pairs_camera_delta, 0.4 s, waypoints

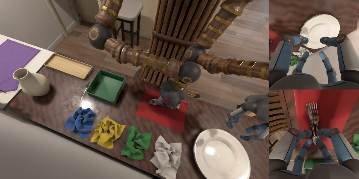R 183 59 737, -9 44 89, -89 37 -27, 27, tips 0 -24 179, 24 0 179, 0 23 178, -23 0 179. L 462 167 552, -16 74 66, 97 24 -4, 60, tips 0 40 179, 39 0 179, 0 -39 179, -40 0 179. Base. Camera 745, 2 -47 -88

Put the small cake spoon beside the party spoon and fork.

R: position x=-16 y=-8 z=-16 rotation rx=+0.6 ry=+0.6 rz=-2.2 grip=+1 thumb thumb_x=+0 thumb_y=+1 thumb_z=+0 index index_x=-1 index_y=+0 index_z=+0 middle middle_x=+0 middle_y=+0 middle_z=+0 ring ring_x=+1 ring_y=+0 ring_z=+0 | L: position x=+1 y=+0 z=+0 grip=+1 thumb thumb_x=+0 thumb_y=+0 thumb_z=+0 index index_x=+0 index_y=+0 index_z=+0 middle middle_x=+0 middle_y=+0 middle_z=+0 ring ring_x=+0 ring_y=+0 ring_z=+0 | base forward=+0 left=+0 turn_left=+0.0
